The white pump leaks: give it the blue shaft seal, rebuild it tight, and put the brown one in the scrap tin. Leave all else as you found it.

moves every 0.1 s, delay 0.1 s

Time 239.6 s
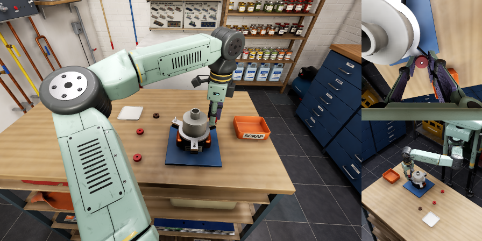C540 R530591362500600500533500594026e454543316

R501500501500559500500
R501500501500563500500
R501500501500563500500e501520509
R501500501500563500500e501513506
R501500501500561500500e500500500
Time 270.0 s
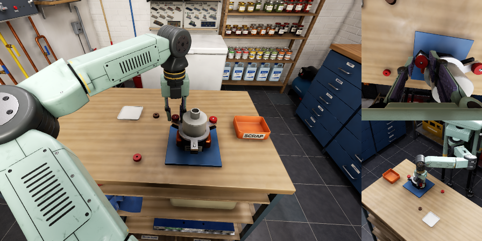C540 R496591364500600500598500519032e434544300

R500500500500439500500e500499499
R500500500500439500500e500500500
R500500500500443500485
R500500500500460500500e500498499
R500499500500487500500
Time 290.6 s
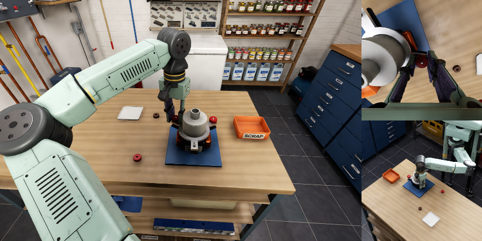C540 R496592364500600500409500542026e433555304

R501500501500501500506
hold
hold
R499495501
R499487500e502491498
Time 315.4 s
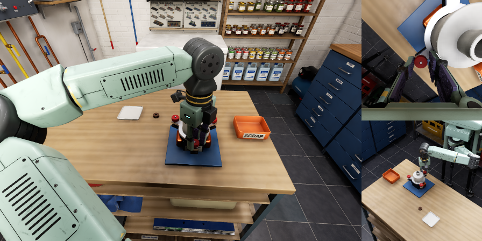C540 R512591334500600500557500583032e431542295

R500500500500486500500e500499499
R501500500500519500500
R501500502500546500500
R501500502500559500500e498532519
R501500502500562499500e499525514
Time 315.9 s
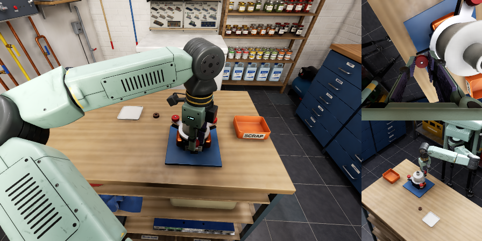C540 R512591334499600500555501584026e431545297

R501500502500562499500e500511506
R501500502500562500500e499502501
R501500502500563500500e500498499
R501500502500562499500e500500500
R501500502500562499500e500502501
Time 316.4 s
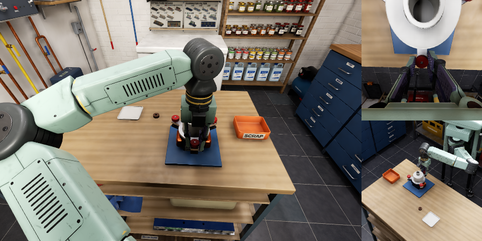C540 R512591334499600500599501486026e431551300

R501500502500562499500e500502501
R501500502500563499500e500504502
R501500502500562499500e500502501
R502500502500562500500e499498499
R502500502500562500500e500499500
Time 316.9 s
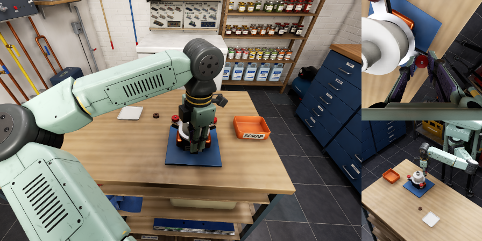C540 R512592334500600500531500405026e431552301

R502500502500562500500e499502501
R501500502500562500500e500499500
R501500502500563500500e500498499
R501500502500561500500e501502502
R501500502500563500500e501502502
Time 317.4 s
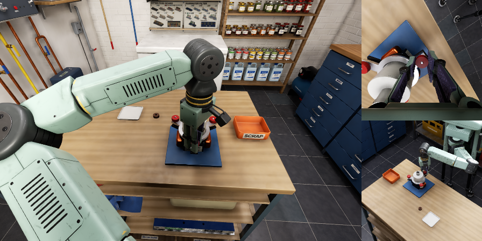C540 R512592334500600500428500431026e431551300

R502500501500561500500e501501502
R501500501500562500500e502501502
R501500501500558500500e501495498
R501500502500538500500e501493497
R501500502500515500500
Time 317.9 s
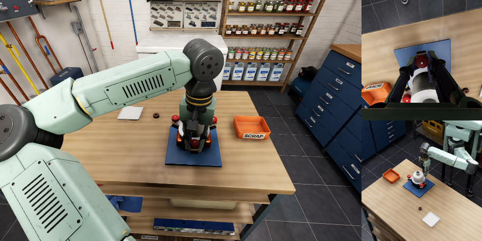C540 R512592334500600500406500534026e431552300

hold
hold
R500500500500500500500
hold
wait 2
R501500501500495500510
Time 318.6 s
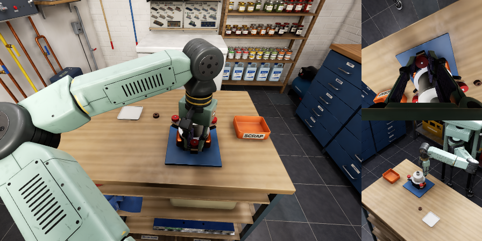C540 R512592334500600500411500545026e431551300

R501500502500486500506
R501500502500468500500
R501500500500451500500
R500499500500442500500e501483490
R500500500500440500500e499495496
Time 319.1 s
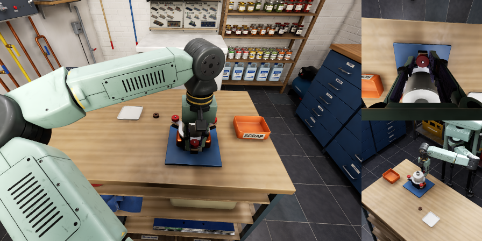C540 R512592334499600500400499491032e431544297

R500500501500439500500e499498498
R500500500500441500500e500500500
R500499500501439500500e499504502
R500500500501440500500e499505502
R500500500500439500500e500499499
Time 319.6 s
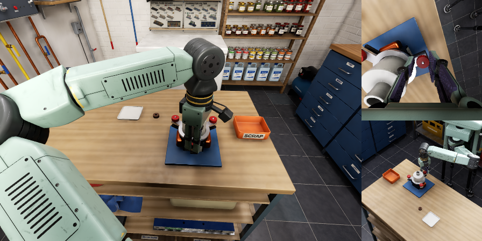C540 R512591335500600500465500406032e431543296

R500500500500439499500e500498498
R500500500500439500500e499501500
R500500500500439500500e500500500
R500500500500440500500e500498499
R499500500500439500500e500500500
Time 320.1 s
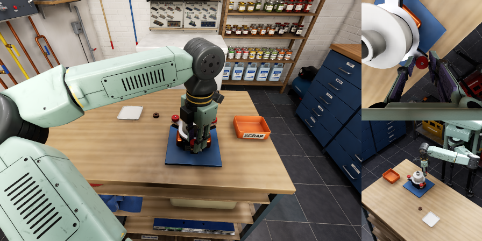C540 R512591334500600500570500428032e432543296

R500500500500440500500e499501500
R500500500500440500500e500497498
R500500500500441500500e500499499
R500500499500439500500e500501500
R500500500500440500500e500503502
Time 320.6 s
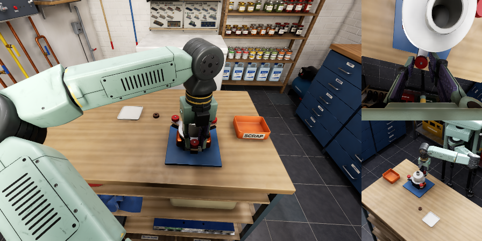C540 R512591335500600500595500531032e431542295

R500500500500439500500e500500500
R500500500500440500500e500501501
R500500499500444500485e501493496
R500500500500462500500
R500500500500486500500
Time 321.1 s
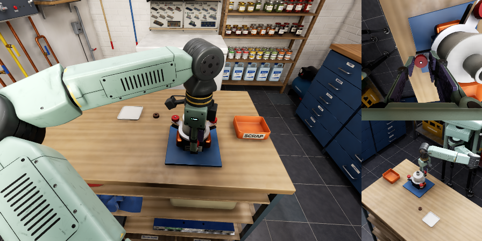C540 R512592334500600500519500598029e431542295

R501500501500519500500
R501500501500546500500
R501500501500558500500e497533519
R501500502500562499500e499530517
R501500502500563499500e500516509
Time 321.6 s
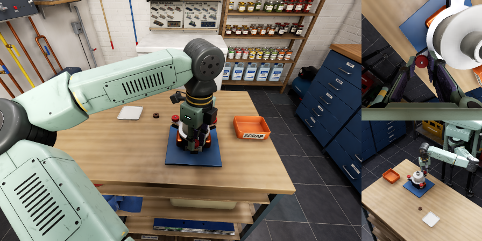C540 R512592334499600500570501571026e431548298

R501500502500563500500e500501501
R501500502500561500500e499499499
R501500502500563500500e500503502
R501500502500562500500e500503502
R501500502500562500500e500503502
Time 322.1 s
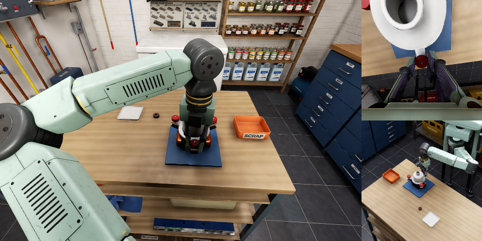C540 R512592334499600500594501466026e431552300

R501500502500561499500e500502501
R502500502500563499500e500498499
R502500502500563500500e501496499
R502500502500563500500e501500501
R502500502500562500500e500501501
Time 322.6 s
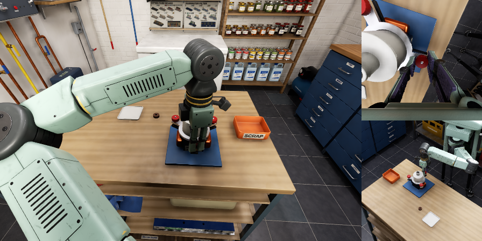C540 R512592334499600500511500401026e431551300

R502500502500563499500e501504503
R502500502499561500500e500504503
R502500502499563500500e501499501
R502500502500562500500e501498500
R502500501500562500500e500501501
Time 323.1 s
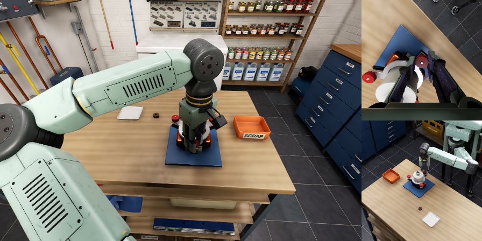C540 R512592334500600500415500448026e431552301

R502500501500561500500e501498500
R502500501500559500500e501498500
R502500501500538500500
R501500502500514500500
Re501497500
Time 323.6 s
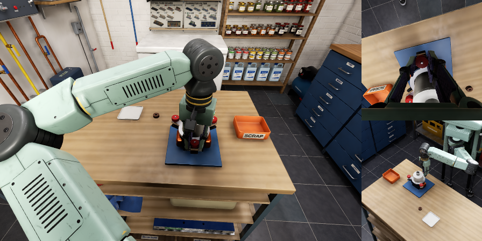C540 R512592334500600500405500532026e431552301

hold
hold
R502500501500514500500
R502500501500527500500e501498500
R501500501500532500500e502497500
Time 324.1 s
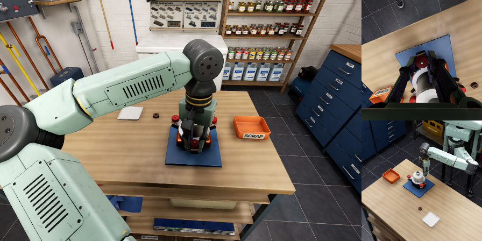C540 R512592334500600500410500545026e431553301

R501500501500533500500
R501500501500533500500
R501500501500530500500
R501500501500520500500
hold
